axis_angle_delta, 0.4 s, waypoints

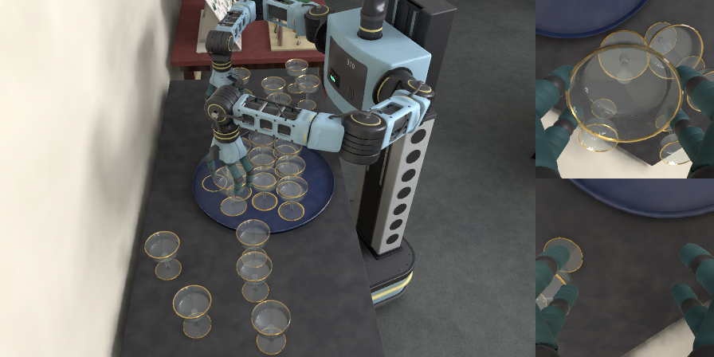R 394 -271 153, 0 0 -100, 93 37 0, 83, tips 19 -50 131, 19 50 131, -19 49 131, -19 -49 131. L 535 165 244, 0 1 -100, -35 94 1, 71, tips 19 44 131, 19 -43 132, -19 -44 132, -19 43 132. Base. Camera 803 1015 1080, -29 -67 -69, -91 41 -1

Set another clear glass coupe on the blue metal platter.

right position: -0.4 -1.8 -0.2; rotation: -0.04 0.03 -1.00 4.2; gripper: 8.3; thumb: 0.0 0.0 0.0; index: 0.0 0.0 0.0; middle: 0.0 0.0 0.0; ring: 0.0 -0.1 0.0
left position: 3.1 -11.1 0.0; rotation: 0.00 -0.04 -1.00 10.9; gripper: 5.6; thumb: 0.0 -0.9 0.0; index: 0.0 1.3 0.0; middle: 0.0 1.4 0.0; ring: 0.0 -1.3 0.0
base: 0.0 0.0 0.0
